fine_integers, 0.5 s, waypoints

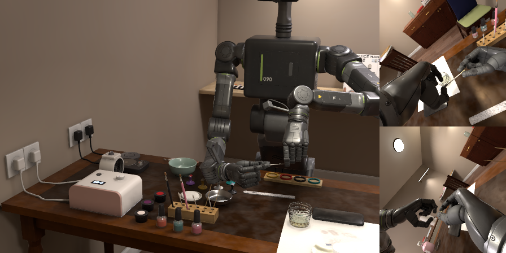R 538 51 148, -19 94 30, 98 20 1, 0, tips 15 39 124, 16 56 126, 6 43 71, -10 41 64, -21 39 58. L 529 122 152, 1 0 -100, -100 -6 -1, 6, tips 18 -32 107, 18 -62 108, 7 -44 74, -10 -40 66, -22 -39 59. Base. Camera 1889 291 662, -90 -33 -28, -35 94 0
53804,5123,14753,-8582,-10577,-11750,0,1510,3926,12434,1602,5643,12587,642,4329,7140,-986,4053,6369,-2140,3915,5752,52874,12191,15234,-22809,21539,-47,581,1765,-3192,10675,1836,-6171,10778,667,-4375,7353,-987,-4006,6571,-2172,-3939,5934,0,0,0

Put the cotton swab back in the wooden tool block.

54888,295,15411,-10428,-12036,-11180,0,1514,4022,12357,1623,5457,12539,641,4333,7168,-993,4063,6385,-2120,3892,5765,52459,11943,15182,-22692,21794,-88,590,1770,-3201,10675,1837,-6172,10772,666,-4384,7342,-990,-3993,6569,-2155,-3941,5941,1,-10,2
